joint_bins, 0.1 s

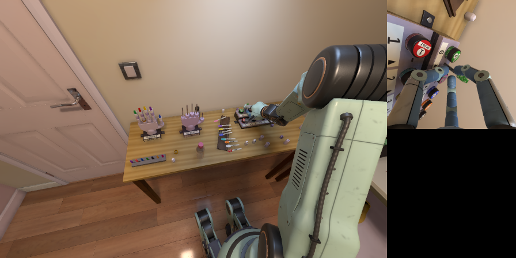R joints 38 25 112 119 36 -134, 549 -299 767, 80 -7 -59, 58 -12 80, 12, tips 0 -14 146, 12 7 147, -12 7 146. Torso joints 63. Base. Camera 83 187 1301, 61 -19 -77, -30 -95 0

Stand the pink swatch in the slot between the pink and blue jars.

128 128 128 128 128 128 22 128 128 128 128 128 128 128 128 128 128 128 128 128
